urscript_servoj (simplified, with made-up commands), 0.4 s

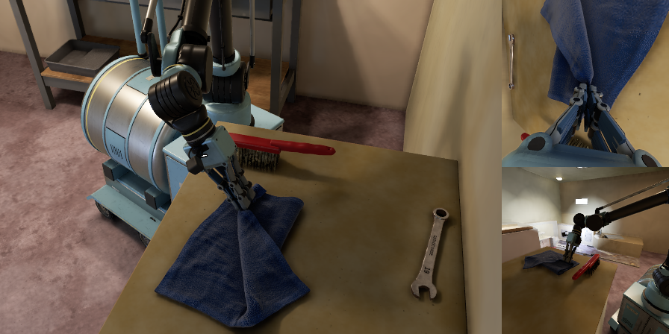R joints 57 8 112 31 81 14, 704 -447 924, 51 14 -85, -81 -24 -53, 4. Camera 1170 -993 1640, -47 58 -66, 78 63 0
servoj([0.9926, 0.1383, 1.9608, 0.5496, 1.4059, 0.2476])
rq_move(247)

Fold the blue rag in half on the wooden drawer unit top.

servoj([1.0181, 0.1298, 1.9611, 0.5523, 1.4194, 0.2259])
rq_move(217)
